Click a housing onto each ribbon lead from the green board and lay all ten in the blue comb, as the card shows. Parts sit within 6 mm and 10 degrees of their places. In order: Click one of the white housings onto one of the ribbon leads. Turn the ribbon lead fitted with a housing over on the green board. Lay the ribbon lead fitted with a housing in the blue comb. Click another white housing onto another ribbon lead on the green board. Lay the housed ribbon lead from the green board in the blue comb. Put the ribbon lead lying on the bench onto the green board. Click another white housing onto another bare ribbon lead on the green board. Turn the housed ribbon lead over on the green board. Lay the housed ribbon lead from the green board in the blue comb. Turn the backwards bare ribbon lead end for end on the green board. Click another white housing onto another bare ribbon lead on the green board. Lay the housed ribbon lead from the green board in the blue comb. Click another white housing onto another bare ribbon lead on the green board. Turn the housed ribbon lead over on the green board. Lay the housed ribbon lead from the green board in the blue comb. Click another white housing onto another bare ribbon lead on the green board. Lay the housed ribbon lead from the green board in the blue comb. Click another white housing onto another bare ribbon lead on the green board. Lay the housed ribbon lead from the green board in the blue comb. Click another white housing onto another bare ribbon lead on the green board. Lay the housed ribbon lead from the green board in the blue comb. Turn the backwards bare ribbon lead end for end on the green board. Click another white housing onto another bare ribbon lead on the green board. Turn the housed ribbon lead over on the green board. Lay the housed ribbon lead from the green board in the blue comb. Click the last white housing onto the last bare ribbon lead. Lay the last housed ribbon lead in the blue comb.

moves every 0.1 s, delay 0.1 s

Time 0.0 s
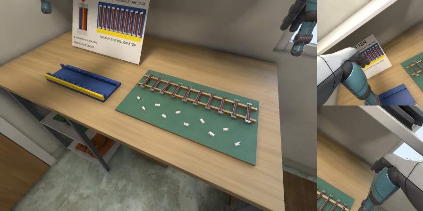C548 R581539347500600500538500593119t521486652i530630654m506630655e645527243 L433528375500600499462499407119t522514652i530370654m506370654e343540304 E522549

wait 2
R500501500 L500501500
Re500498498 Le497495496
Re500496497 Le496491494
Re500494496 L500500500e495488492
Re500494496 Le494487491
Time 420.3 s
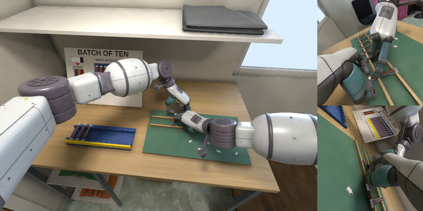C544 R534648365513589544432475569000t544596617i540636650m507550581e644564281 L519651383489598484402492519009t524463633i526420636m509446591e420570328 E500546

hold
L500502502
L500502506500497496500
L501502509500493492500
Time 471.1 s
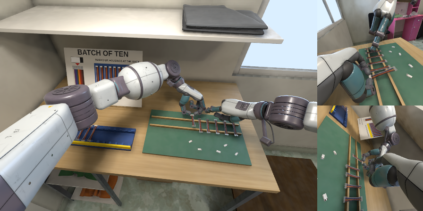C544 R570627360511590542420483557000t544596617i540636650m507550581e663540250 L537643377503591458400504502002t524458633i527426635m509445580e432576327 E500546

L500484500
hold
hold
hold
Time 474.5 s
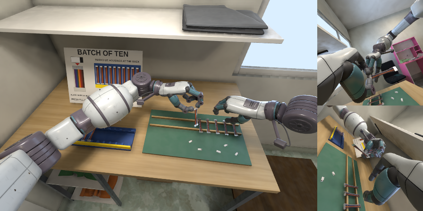C544 R562615353482588544420461545021t522528653i523584654m508554592e665534242 L534612357571561466436576503002t524458634i527426635m509445579e401605303 E500546

R494494496500498505500t500501500i500502500m500500501
R494494497500498505500
R494494496500497505500
R494494495500496505500i499502500
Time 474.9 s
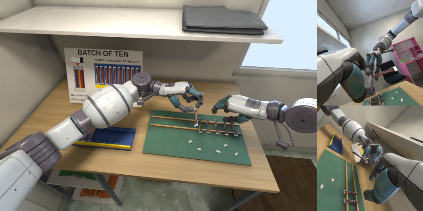C544 R559613352476587544421456543021t521529653i523587655m509554593e665536241 L534612357571561466436576503002t524458634i527426635m509445579e401605303 E500546

R493493494501496506500
R493492495501497506500
R493492495501497506500
R493492496501497505500
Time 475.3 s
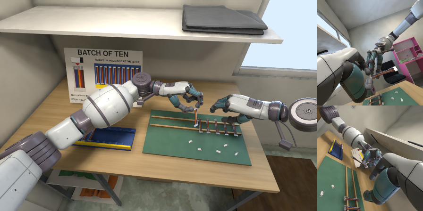C544 R556610350468584543423450540023t521528653i522588654m509554593e666542238 L534612357571562466435576503002t524458634i527426635m509445579e400605303 E500546

R494494496500498505500
R494494497500498504500
R495496497500498504500
R494495497501498504500
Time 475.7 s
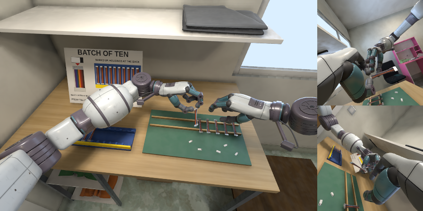C544 R554608349461582542425446537023t521528653i522588654m509554593e666544236 L534612357571561466436576503002t524458634i527426635m509445579e401605303 E500546

R495496496501498504500
R495495496501498504500
R495495497500498504500
R494495497500498504500
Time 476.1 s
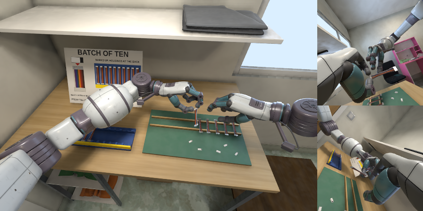C544 R552606347456579542427441534023t521528653i522588654m509555593e666546235 L534612357571561466436576503002t524458634i527426635m509445579e401605303 E500546

R494496497500497504500
R494496497500498504500
R493496497500498505500
R493497496501498505500
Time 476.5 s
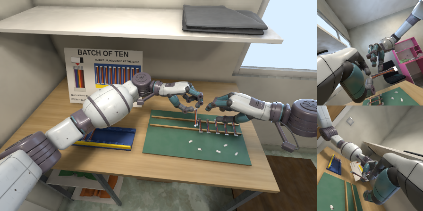C544 R549604346450577541429437532023t521528653i522588654m509555593e666550234 L534612357571561466436576503002t524458634i527426635m509445579e401605303 E500546

R493498496501497505500
R492497497501497505500e498520496
R492496497500498505500e497519497
R492497497500498504500e497519497
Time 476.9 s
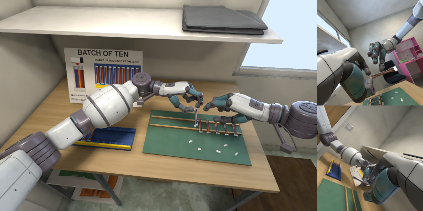C544 R546602344444573539432432529023t521528653i522588654m509555593e665558233 L534612357571561466435576503002t524458634i527426635m509445579e400605303 E500546

R493497497501498504500 Lt500494496i501505498m500499499
R491500497501497505500
R490503498500497506500
R492504499500498505500
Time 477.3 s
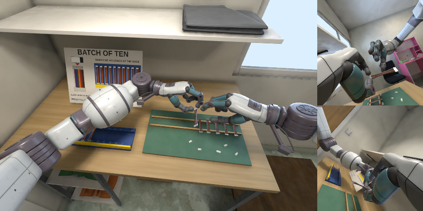C544 R542601343438569538436428526023t521528653i522588654m509555593e663565233 L534612357571561466436576503003t524458633i527426636m509444579e400605303 E500546

hold
hold
R500500500
hold
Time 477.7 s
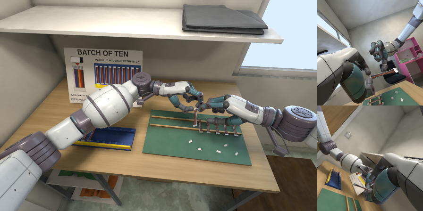C544 R541602342435567537438426525023t521528653i522588654m509555593e662567232 L534612357571561466436576503003t524458632i527426636m509444579e400605303 E500546

hold
R498504502502499504500t500501500i500499500e493527494
R497508502504499508500t500504500i501496500e486548488
R497513502505499511500e481557485
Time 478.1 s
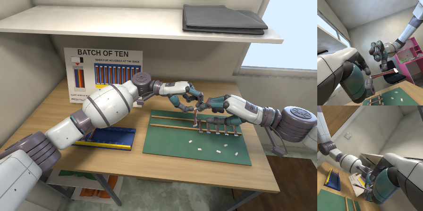C544 R540603343432562538442422523021t522529653i522587655m509554593e660577230 L534612357571561466435576503003t524458632i527426636m509444579e400605303 E500546

R498511503506499511500t500504500i500496500e479552487
R493512504504499507500t500503500i500496500e479544493
R489511506t500503500i500496500e482533500
R489507506t500503500i501496500e487521503
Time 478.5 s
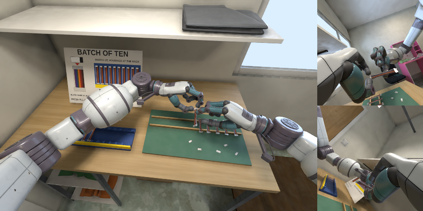C544 R537608345425553540450415517014t522534653i523582655m509554593e652595227 L534612357571562466435576503003t524458632i527426636m509444579e400605303 E500546

R493505504t500503500i501496500e492514502
R496502502t499503500i500496500e496507501
Rt500503500i500496500e499502500 Lt501495498i501506497
R500499500t500503500i500496500
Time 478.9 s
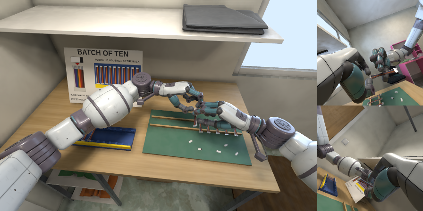C544 R535609346425553541450415518008t521537653i524577655m509554593e649599228 L534612357571561466436576503003t524458632i527426636m509444579e400605303 E500546

Rt500504500i500496500
R500500500500500501500i501496500
R500500500t500504500i501496500
Rt500504500i501496500
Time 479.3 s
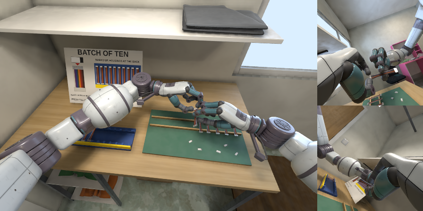C544 R535609346425552540450415518002t522541653i524572655m509554593e649599228 L534612357571561466436576503003t524458633i527426636m509444579e401605303 E500546

Rt500504500i500496500
Rt500504500i500496500
Rt500504500i500496500
Rt500504500i501496500
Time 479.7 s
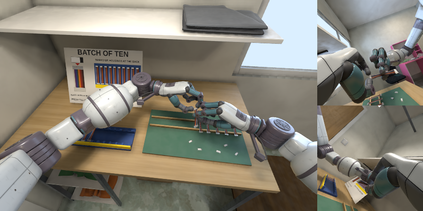C544 R535609346425552540450415518000t522546653i525568655m509554593e649599228 L534612357571561466436576503003t524458633i527426636m509444579e401605303 E500546

Rt499504500
Rt499501499i500498499
Rt501506498i501493498m500500498
Rt501511496i502488495m500499496 Lt501497499i501503499
